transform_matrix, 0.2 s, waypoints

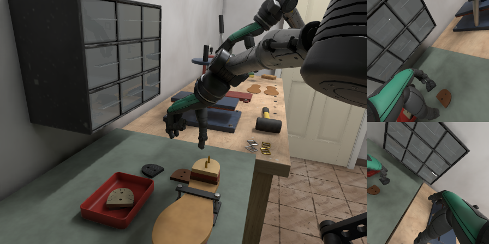R 463 -229 275, 0 0 -100, 100 0 0, 96, tips 15 -12 123, 21 106 124, 4 106 125, -13 107 122, -28 104 102. L 533 18 122, 1 0 -100, -94 35 0, 74, tips 15 -2 125, 24 -91 125, 6 -91 125, -10 -40 66, -21 -39 60. Base. Camera 356 589 400, 29 -88 -36, -94 -33 5
right matrix: 0.000 1.000 0.000 0.463 1.000 0.000 0.000 -0.229 0.000 0.000 -1.000 0.275; gripper: 0.096; thumb: 0.015 -0.012 0.123; index: 0.021 0.106 0.124; middle: 0.004 0.106 0.125; ring: -0.013 0.107 0.122; little: -0.028 0.104 0.102
left matrix: -0.355 -0.935 0.006 0.533 -0.935 0.355 0.004 0.018 -0.006 -0.004 -1.000 0.122; gripper: 0.074; thumb: 0.015 -0.002 0.125; index: 0.024 -0.091 0.125; middle: 0.006 -0.091 0.125; ring: -0.010 -0.040 0.066; little: -0.021 -0.039 0.060
base: 0.000 0.000 0.000

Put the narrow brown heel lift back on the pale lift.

right matrix: 0.000 1.000 -0.001 0.463 1.000 0.000 0.000 -0.229 0.000 -0.001 -1.000 0.275
left matrix: -0.584 -0.811 0.003 0.537 -0.811 0.584 -0.009 0.014 0.005 -0.008 -1.000 0.105; thumb: 0.015 -0.002 0.124; index: 0.024 -0.092 0.125; middle: 0.006 -0.092 0.125; little: -0.021 -0.039 0.059
base: 0.001 0.000 0.000
